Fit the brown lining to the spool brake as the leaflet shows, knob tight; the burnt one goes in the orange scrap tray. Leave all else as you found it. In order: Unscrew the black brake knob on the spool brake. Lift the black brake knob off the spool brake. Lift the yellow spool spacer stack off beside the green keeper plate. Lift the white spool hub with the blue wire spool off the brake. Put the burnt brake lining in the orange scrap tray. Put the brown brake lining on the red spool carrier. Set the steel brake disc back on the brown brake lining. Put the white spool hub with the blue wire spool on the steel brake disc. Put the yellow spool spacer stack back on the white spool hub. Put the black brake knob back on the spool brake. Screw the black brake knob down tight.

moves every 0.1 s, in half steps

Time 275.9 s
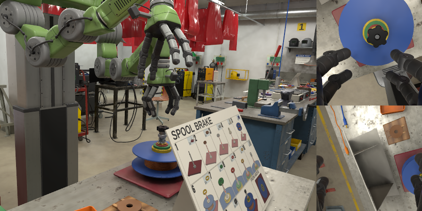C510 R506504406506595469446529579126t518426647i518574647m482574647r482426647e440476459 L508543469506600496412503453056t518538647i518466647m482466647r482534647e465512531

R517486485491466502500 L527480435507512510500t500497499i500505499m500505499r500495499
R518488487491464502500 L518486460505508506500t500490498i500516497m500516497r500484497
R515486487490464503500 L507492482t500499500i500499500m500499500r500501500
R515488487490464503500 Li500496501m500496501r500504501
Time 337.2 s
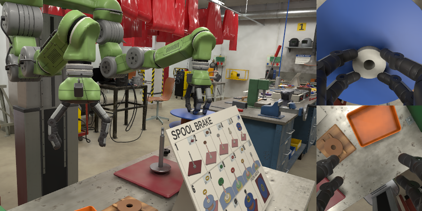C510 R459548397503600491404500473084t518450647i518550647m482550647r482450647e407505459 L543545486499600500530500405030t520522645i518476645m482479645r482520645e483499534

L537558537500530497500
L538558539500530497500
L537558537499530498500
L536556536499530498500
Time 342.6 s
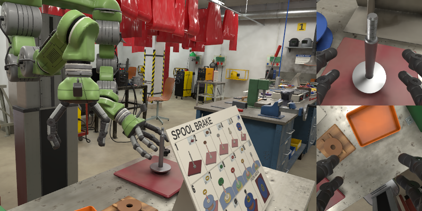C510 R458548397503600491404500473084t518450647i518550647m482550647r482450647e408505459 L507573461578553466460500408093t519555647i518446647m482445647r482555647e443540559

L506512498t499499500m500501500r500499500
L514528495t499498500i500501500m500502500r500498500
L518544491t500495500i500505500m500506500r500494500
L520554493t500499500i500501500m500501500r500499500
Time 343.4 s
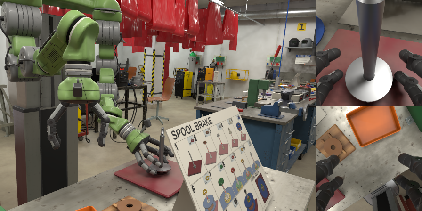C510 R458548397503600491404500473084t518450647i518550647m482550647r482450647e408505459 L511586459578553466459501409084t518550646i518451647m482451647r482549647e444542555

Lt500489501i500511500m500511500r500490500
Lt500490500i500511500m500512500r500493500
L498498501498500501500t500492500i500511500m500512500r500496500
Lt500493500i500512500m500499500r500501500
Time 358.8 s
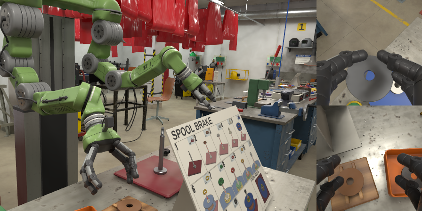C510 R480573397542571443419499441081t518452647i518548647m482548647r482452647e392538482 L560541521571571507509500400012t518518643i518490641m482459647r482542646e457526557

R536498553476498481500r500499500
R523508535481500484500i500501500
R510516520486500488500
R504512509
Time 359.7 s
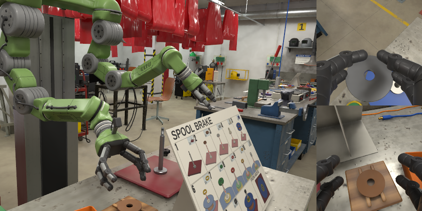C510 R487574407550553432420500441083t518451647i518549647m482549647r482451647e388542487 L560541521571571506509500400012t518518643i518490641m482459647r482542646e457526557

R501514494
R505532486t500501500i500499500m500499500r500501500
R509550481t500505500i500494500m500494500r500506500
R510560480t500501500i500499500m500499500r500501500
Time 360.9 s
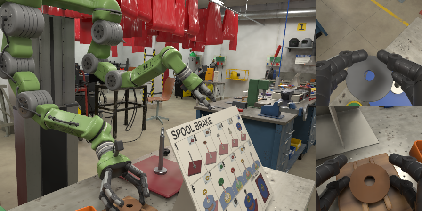C510 R489589402551553432419501441058t518461647i518536647m482538647r482462647e392545484 L560541521571571506509500400012t518518643i518490641m482459647r482542646e457526557

R497498500498500501500t500513498i500481496m500479496r500521496
hold
R498498501i500493499m500480496r500520496
Ri500498500
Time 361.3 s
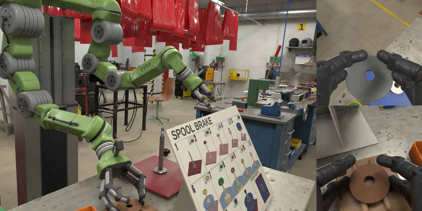C510 R489589402551553432419500441028t518474645i518518643m482537646r482463647e392545484 L560541521571571506509500400012t518518643i518490641m482459647r482542646e457526557

hold
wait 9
R498486501
R498470501
R500450507500498500500
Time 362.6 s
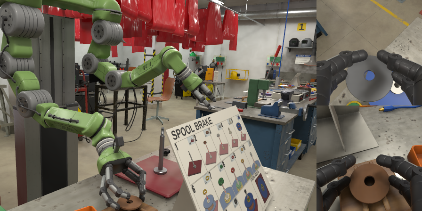C510 R490586402551552432419500441028t518474645i518518643m482537646r482463647e392544484 L560541521571571506509500400012t518518643i518490641m482459647r482542646e457526557

R503436518
R511430539500496500500
R519434560500492500500
R525436571500490500500
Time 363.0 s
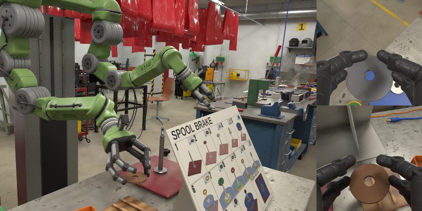C510 R492573410553553433422500438028t518474645i518518643m482537646r482463647e390542486 L560541521571571507509500400012t518518643i518490641m482459647r482542646e457526557

R526436575500490500500
R527436577500490500500
R528434579500490500500
R528434579500490500500
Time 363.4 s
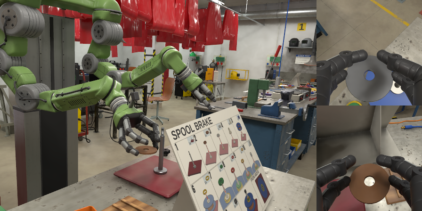C510 R499557429558552438427500432028t518474645i518518643m482537646r482463647e389539488 L560541521571571507509500400012t518518643i518490641m482459647r482542646e457526557

R527434577500490500500
R526440580500488500500
R528452581500488500500
R530472585500490500500
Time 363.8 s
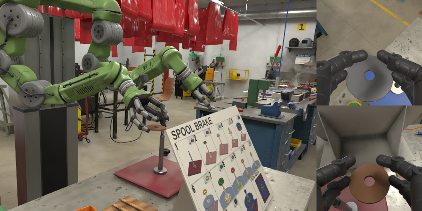C510 R506546446563552442433500426028t518474645i518518643m482537646r482463647e392536490 L560541521571571506509500400012t518518643i518490641m482459647r482542646e457526557

R530490585500492500500
R523496568502492499500
R513498545
R505498521
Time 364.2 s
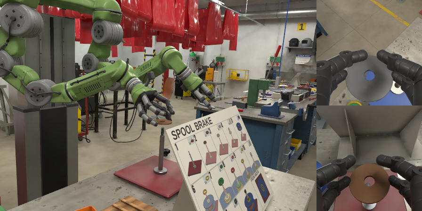C510 R510545459565552445436500423028t518474645i518518643m482537646r482463647e395535492 L561541521571571506509500400012t518518643i518490641m482459647r482542646e457526557

R500500507500498500500
R497500500
hold
hold
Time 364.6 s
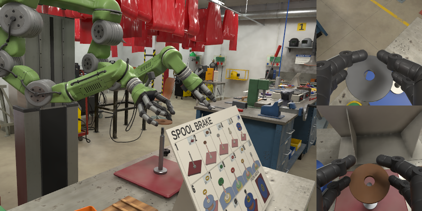C510 R511545459566552446436500423028t518474645i518518643m482537646r482463647e396535492 L560541521571571506509500400012t518518643i518490641m482459647r482542646e457526557

hold
hold
hold
hold
hold
hold
hold
R497498500
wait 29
R497510500
R499524498
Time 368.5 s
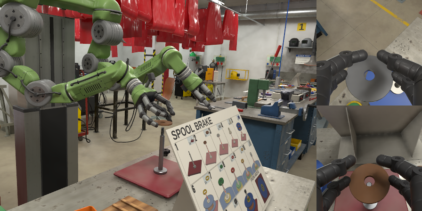C510 R511547459566552446436500423028t518474645i518518643m482537646r482463647e395535492 L560541521571571506509500400012t518518643i518490641m482459647r482542646e457526557

R499538498
R497544500
R496538501
R497528500
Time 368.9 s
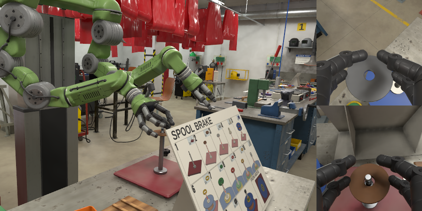C510 R511556458566553446436500423028t518474645i518518643m482537646r482463647e394538492 L560541521571571506509500400012t518518643i518490641m482459647r482542646e457526557

R498526501
R498530501
R496554501
R497574500
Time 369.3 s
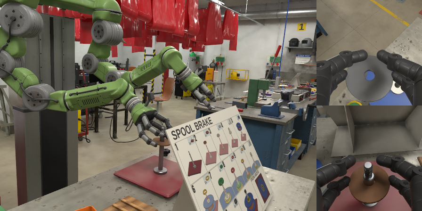C510 R511565459565553446436500423028t518474645i518518643m482536646r482463646e393540492 L560541521571571506509500400012t518518643i518490641m482459647r482542646e457526557

R497584500
R497586500
R497574500
R497558500i500501500m500481496
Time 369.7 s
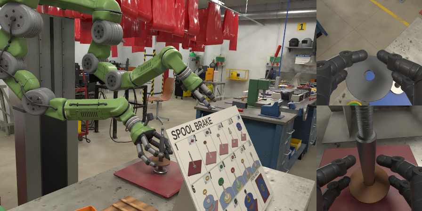C510 R511582459565552446436500423028t518474645i518518643m482536646r482463646e393543492 L560541521571571506509500400012t518518643i518490641m482459647r482542646e457526557

R497538500502500499500t500493501i500509502m500490498r500511498
R497524500t500480503i500525504m500506501r500494501
Rt500472502i500535503m500518500r500483500
R497502500t500478500i500529501m500520500r500481500
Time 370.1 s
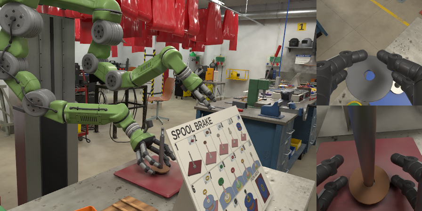C510 R511587458566553446436501423078t518451647i518545648m482546647r482453647e393545492 L560541521571571506509500400012t518518643i518490641m482459647r482542646e457526557

Rt500488499
R497498500498500501500m500506499r500494499
Rm500501500
hold
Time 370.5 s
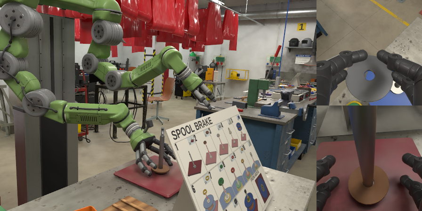C510 R511587458565553445436500423095t518444647i518555647m482556646r482444646e393545492 L560541521571571506509500400012t518518643i518490641m482459647r482542646e457526557

hold
hold
R495482504
R487466509
R471450524
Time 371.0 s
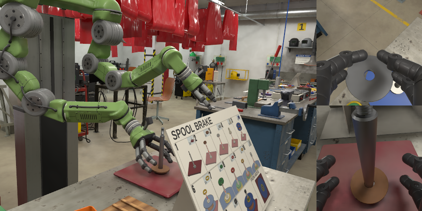C510 R510584459565552446436500423095t518444647i518555647m482556647r482444646e392544492 L561541521571571506509500400012t518518643i518490641m482459647r482542646e457526557

R453442537
R440436547
R435436550
R442436543
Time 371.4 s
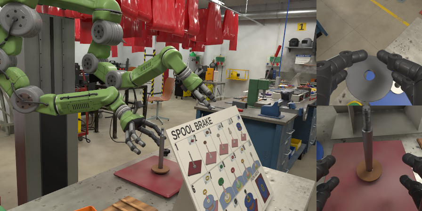C510 R498570469566553446436500423096t518444647i518556647m482556647r482444646e381542492 L560541521571571506509500400012t518518643i518490641m482459647r482542646e457526557

R454440529501502502500
R478450504506504505500
R503462478513510508500
R531472448518514511500
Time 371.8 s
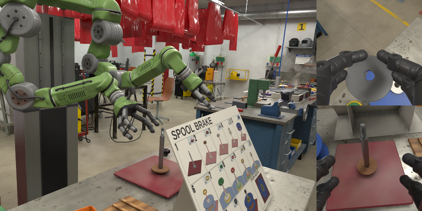C510 R493560470562557446434502425096t518444647i518556647m482556647r482444646e380539492 L560541521571571506509500400012t518518643i518490641m482459647r482542646e457526557

R550482426519514513500
R559486415519514513500
R559488412519514513500 L496498498
R551486411521516515500 L489498485499504498500
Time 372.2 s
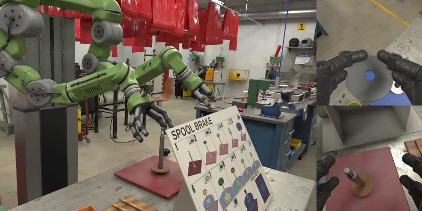C510 R506557453550570450426505433096t518444647i518556647m482556647r482444646e400534490 L560541521571571506509500400012t518518643i518490641m482459647r482542646e457526557

R538486410522516513500 L479500468499508496500
R509484411523516515500 L465502442499512496500
R479486414523516515500 L452504418500516493500
R446486423522516513500 L447502405498520491500
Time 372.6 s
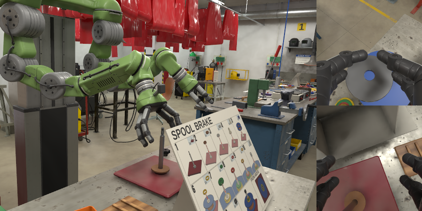C510 R508555434536583458418507444096t518444646i518556647m482556647r482444646e415526481 L555542509573568500501499400012t518518643i518490641m482459647r482542646e454528557

R424486430521516512500e494472465 L445504401498520491500
R413486435519516513500e487472465 L440504405497520490500e487514489
R411486436521514515500e490474465 L434506410497522490500
R412490438521514515500 L428508419498522491500
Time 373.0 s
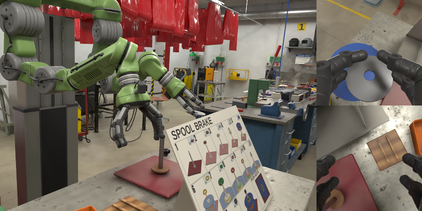C510 R493553421525591467412507453096t518444646i518556647m482556647r482444646e412521474 L544543490577563490488499401012t518518643i518490641m482459647r482542646e451530555

R414488437521514515500 L422504424497522492500
R412488438519516516500 L416506430497520492500
R412486438519516516500 L415506431497520492500
R413488440519514516500 L417506432498520491500
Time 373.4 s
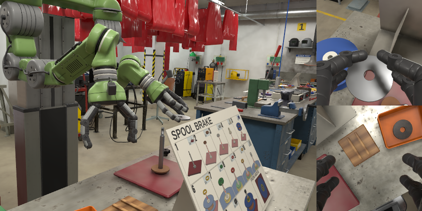C510 R472550406512597481406504465096t518444646i518556647m482556647r482444646e409514466 L525544471578557476471499404012t518518643i518490641m482459647r482542646e447532555

R419488443518514514500 L423506435498520491500
R439490458514510509500 L439504451498516494500
R460494472509506506500 L459504468498512497500
R482496489504504505500 L482500486499506498500
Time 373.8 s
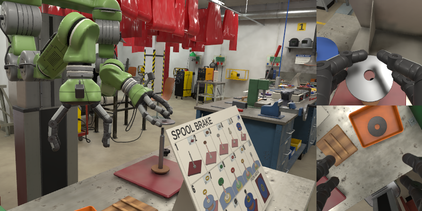C510 R459549397504600491404502472096t518444646i518556647m482556647r482444646e408508458 L511545460578553466460500408012t518518643i518490641m482459647r482542646e445533554

R494496499 L494498499
hold
hold
hold
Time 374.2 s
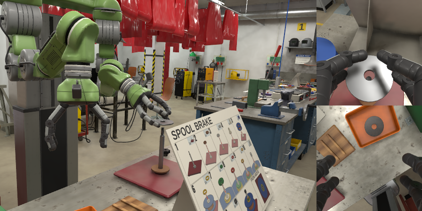C510 R458549396503600492404500473096t518444646i518556647m482556647r482444646e408508458 L511546459578553466460500409012t518518643i518490641m482459647r482542646e445533553

hold
hold
R501498504
R501498504
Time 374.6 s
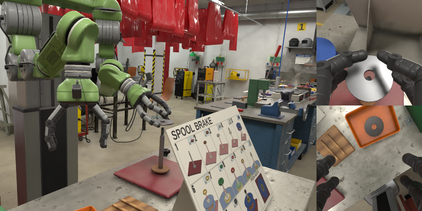C510 R458549396503600491404500473096t518444646i518556647m482556647r482444646e408508458 L511546459578553466459500409012t518518643i518490641m482459647r482542646e445533553

hold
hold
L500510503
L501524504
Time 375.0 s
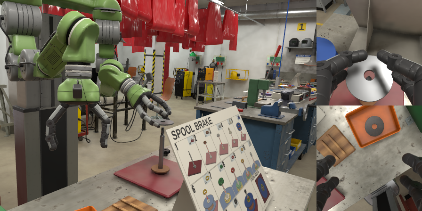C510 R458549396503600491404500473096t518444646i518556647m482556647r482444646e408508458 L511546459578553466459500409012t518518643i518490641m482459647r482542646e445533554

L501536504
L500542503
L498538501
L497528502
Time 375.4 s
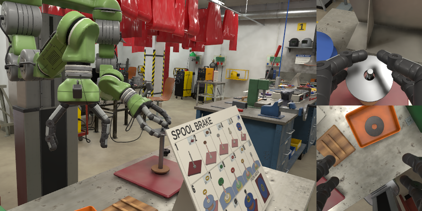C510 R458549396503600491404500473096t518444647i518556647m482556647r482444646e408508458 L511555459578553466460500408012t518518643i518490641m482459647r482542646e444536555

L498524504
L500528503
L500548503
L500566503
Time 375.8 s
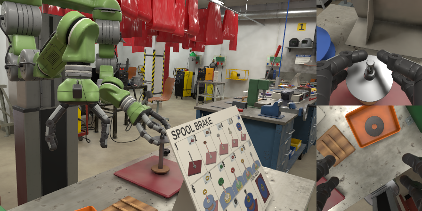C510 R458549396503600491404500473096t518444646i518556647m482556647r482444646e408508458 L511562459578553466460500408012t518518643i518490641m482459647r482542646e444538556

L500580503
L497584502
L497572502
L498554504t500501500i500499500r500480497
